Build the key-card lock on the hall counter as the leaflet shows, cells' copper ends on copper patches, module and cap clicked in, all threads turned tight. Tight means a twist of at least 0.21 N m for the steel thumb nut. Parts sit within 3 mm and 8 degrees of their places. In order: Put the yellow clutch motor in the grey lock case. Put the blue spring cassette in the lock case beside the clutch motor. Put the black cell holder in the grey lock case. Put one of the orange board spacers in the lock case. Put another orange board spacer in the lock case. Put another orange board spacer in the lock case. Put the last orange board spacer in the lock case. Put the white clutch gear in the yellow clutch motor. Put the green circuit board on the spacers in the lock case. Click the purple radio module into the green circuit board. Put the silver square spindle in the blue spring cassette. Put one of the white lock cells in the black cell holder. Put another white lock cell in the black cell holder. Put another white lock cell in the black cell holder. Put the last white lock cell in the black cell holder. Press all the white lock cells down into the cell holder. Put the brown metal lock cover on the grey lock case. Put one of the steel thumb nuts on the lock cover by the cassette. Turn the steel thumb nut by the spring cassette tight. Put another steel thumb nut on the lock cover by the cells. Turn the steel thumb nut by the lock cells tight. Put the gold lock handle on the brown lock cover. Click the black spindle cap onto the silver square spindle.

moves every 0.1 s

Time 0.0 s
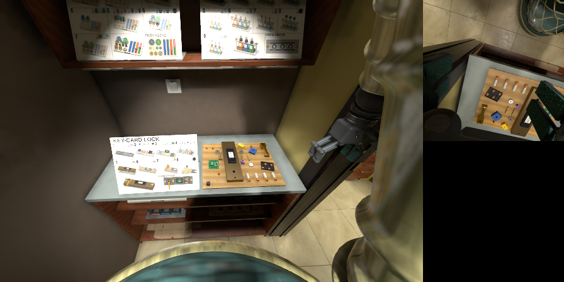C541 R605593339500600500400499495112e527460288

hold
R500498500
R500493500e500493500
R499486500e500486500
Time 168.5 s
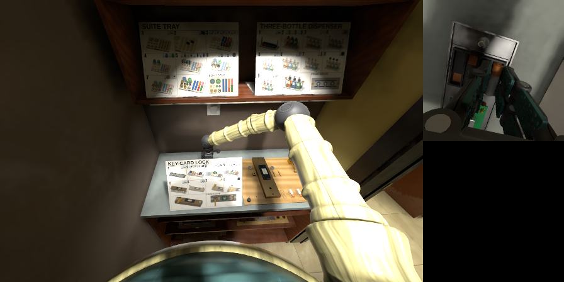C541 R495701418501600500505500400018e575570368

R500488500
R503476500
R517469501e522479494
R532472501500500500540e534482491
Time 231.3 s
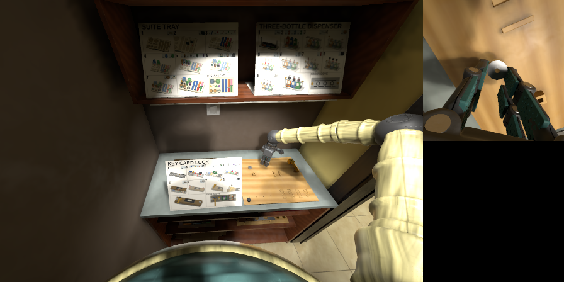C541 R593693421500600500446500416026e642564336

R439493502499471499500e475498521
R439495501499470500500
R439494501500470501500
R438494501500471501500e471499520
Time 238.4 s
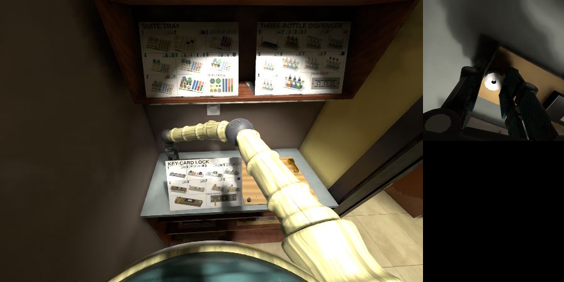C541 R433694422500600500597500523031e529587367

R499500500500461500500
R500500499500466500500
R501500498500473500469
R501500498500485500500
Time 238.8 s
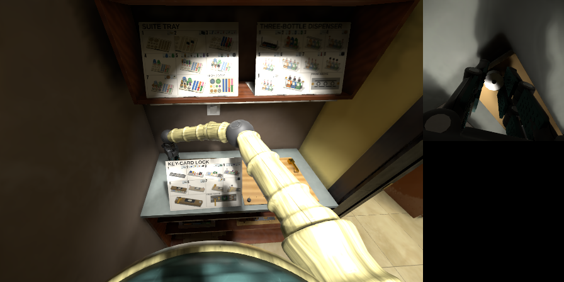C541 R434694421500600500571500570024e529588367

R500500499
Re501503500
R499500499500503500500
R499500499499515500500
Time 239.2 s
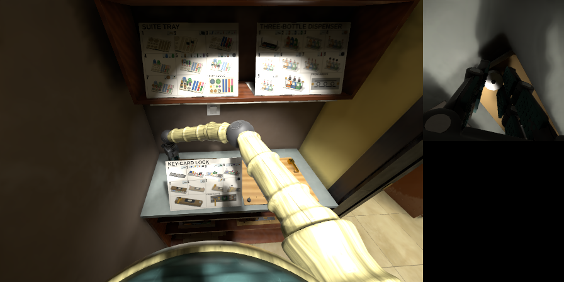C541 R433694421500600500573500568023e530589367

R499500499499529500500
R499500499500541500500
R499500499500548500500
R499500499500551500500e497493499
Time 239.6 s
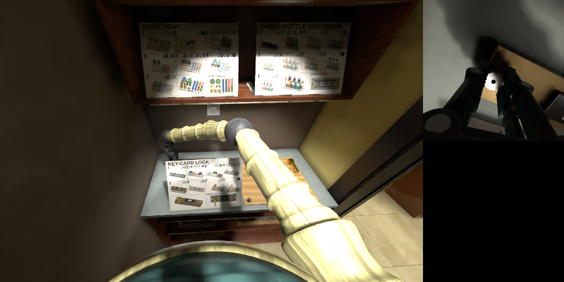C541 R433694421500600500599500512023e528586367

R499500499500552500500
R499500499500552500500e498494499
R499500499500553500500
R499500499500553500500
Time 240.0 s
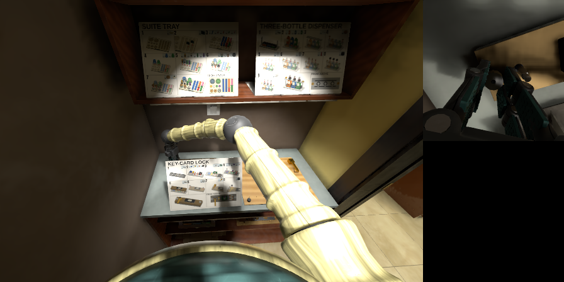C541 R433694421500600500578499438023e526583366

R499500499500552500500e496493499
R499500499500551500500
R499500499500552500500e495494499
R499500499500552500500
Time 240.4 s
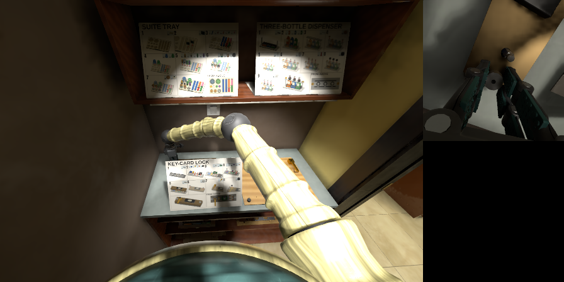C541 R433695421500600500511500401023e524580366

R499500499500551500500
R499500499500551500500e495492498
R499500499500551500500
R499500499500551500500e492492498
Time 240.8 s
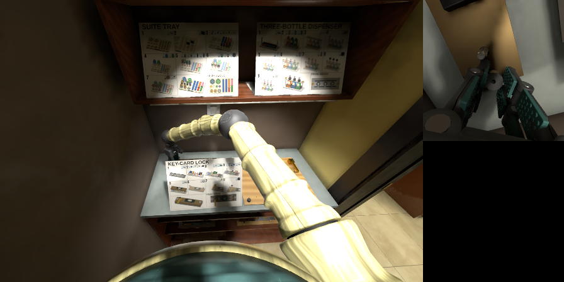C541 R433694421500600500439500421023e521576365

R499500499500551500500
R499500499500552500500e491490497
R499500499500553500500
R499500499500553500500e491492497
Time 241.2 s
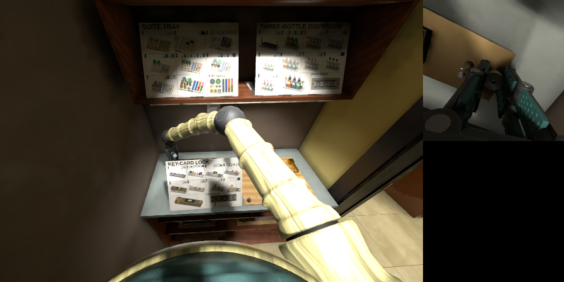C541 R434694421500600500401500488023e517572364

R499500499500553500500
R500500499500555500500
R499500499500555499500e487490494
R499500499500554500500
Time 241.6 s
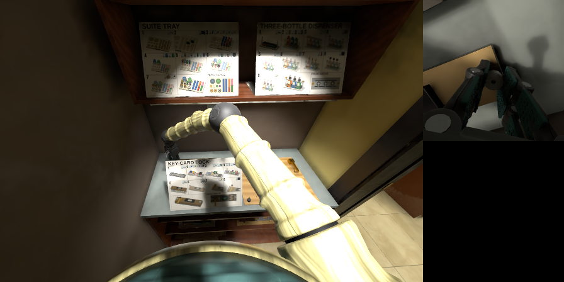C541 R434694421500600500424500565023e513568362

R499500499500552500500
R499500499500545500500e489494496
R499500499500534500500
R500500499500518500500
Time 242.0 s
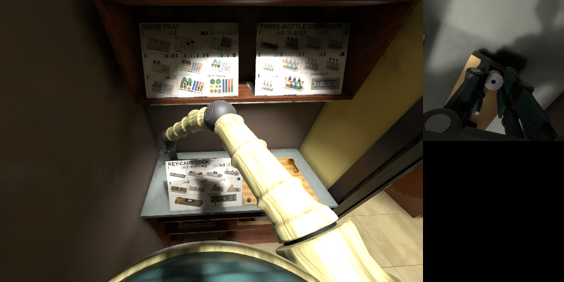C541 R434695421500600500473500596023e508565360

R500500499500506500500
hold
hold
R499500499500499500510
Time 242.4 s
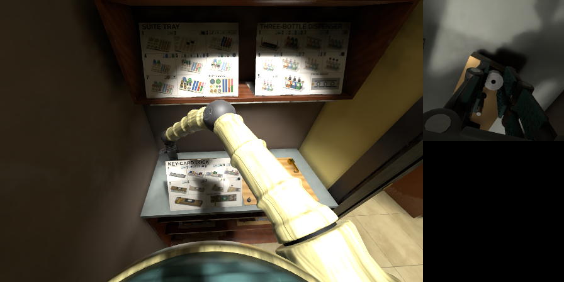C541 R434695421501600500476500597023e507564360

R499500499500499500509
hold
hold
R500499500500497500500
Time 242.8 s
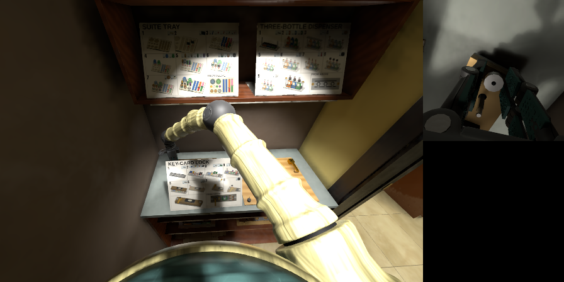C541 R433695421501600500475500597032e507565360

R497499498500484500500
R495500497500470500500
R498501497499457500500
R502501498499449500500e526519511
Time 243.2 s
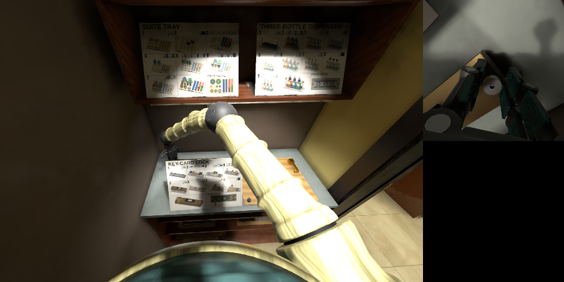C541 R433695420501600499431501572032e509566361

R503500500500448500500e539531515
R505500503500448501500
R503500504500449501500
R499499503500448500500e509513503
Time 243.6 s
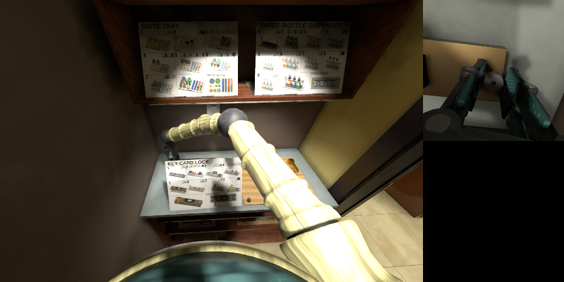C541 R433694421500600500400500501032e520575365

R498500502500448500500
R499501503500449500500
R498500503500449500500e503510502
R496500500500449500500
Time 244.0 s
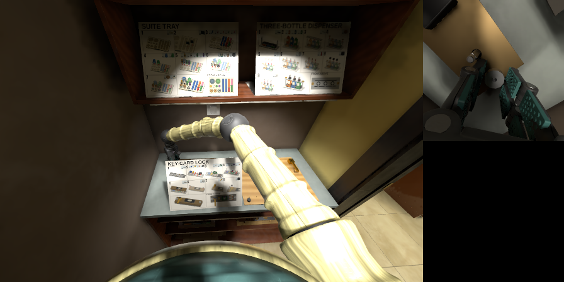C541 R433695422500600499428500431032e522580366

R495500499500448500500e502510500
R496500498500448500500e504509500
R498501497500449500500e506507500
R500500497500449501500
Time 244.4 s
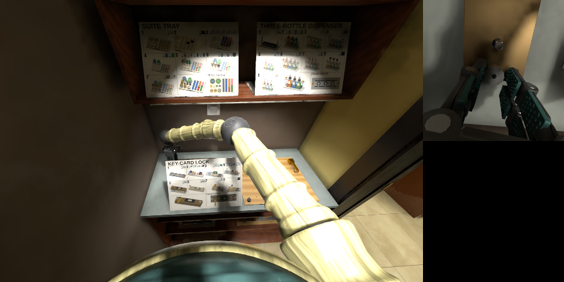C541 R431695421501600499488499401032e524584366

R501499497500448500500
R501499496500448500500e508505501
R501499497500448500500e509506501
R504500499500449500500
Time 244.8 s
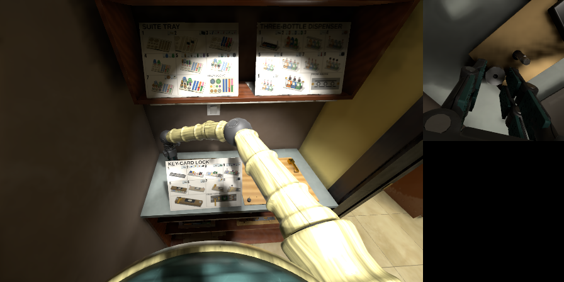C541 R432694420501600500569500428032e527586366

R504501500500449500500e507505501
R503500502500449500500e506508501
R502500503500450500500
R501499503500451500500
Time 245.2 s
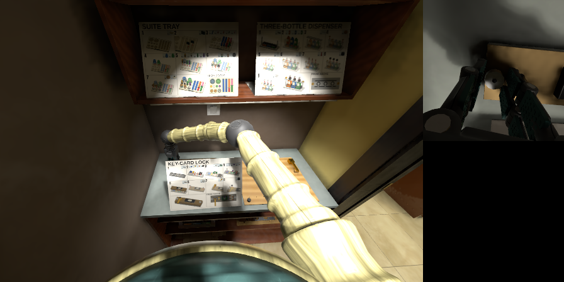C541 R433694421500600500600500495032e529588367

R500500502500450500500e502507500
R499500501500451500500
R500500500500456500500
R500499499500463500468e503502500
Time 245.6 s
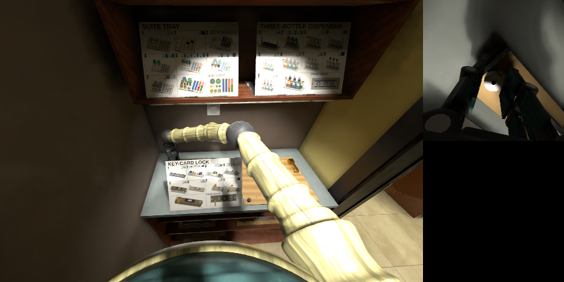C541 R433694422500600500580500560032e529590367

R500500498500476500500
hold
hold
hold
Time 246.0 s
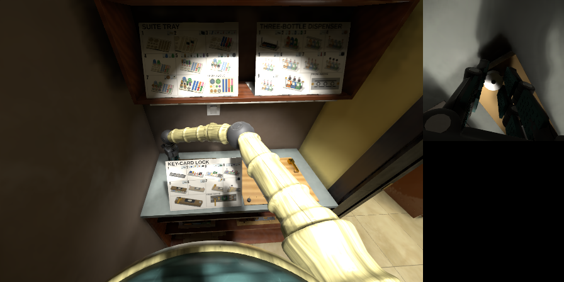C541 R433694421500600500570500571025e530591367

R500500499499512500500
R500501499499526500500
R500501499500539500500
R499500499500548500500
